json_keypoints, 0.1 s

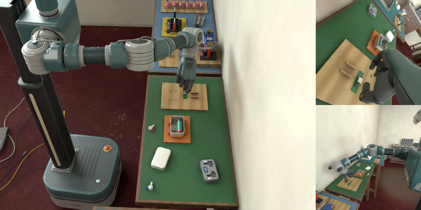R 568 32 48, -14 -2 -99, 8 -100 1, 19, tips 16 22 106, 17 70 107, 6 43 73, -10 40 65, -21 39 59. Base. Camera 580 -992 1049, -9 67 -74, 99 13 0
{"arm": {"points": [584.8, 34.1, 167.2, 566.9, 51.4, 48.2, 569.9, 12.2, 48.5], "thumb": [16.1, 22.1, 105.5], "index": [17.1, 69.5, 106.5], "middle": [6.2, 43.4, 73.3], "ring": [-9.9, 40.1, 65.1], "little": [-21.0, 38.9, 58.8]}, "base": [0.0, 0.0, 0.000]}

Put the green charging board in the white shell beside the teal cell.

{"arm": {"points": [584.5, 36.7, 161.7, 566.6, 55.6, 42.7, 569.9, 13.3, 43.0], "thumb": [16.1, 20.6, 106.5], "index": [16.9, 72.7, 107.3], "middle": [5.5, 43.4, 74.4], "ring": [-10.7, 40.1, 66.2], "little": [-21.4, 38.9, 60.3]}}
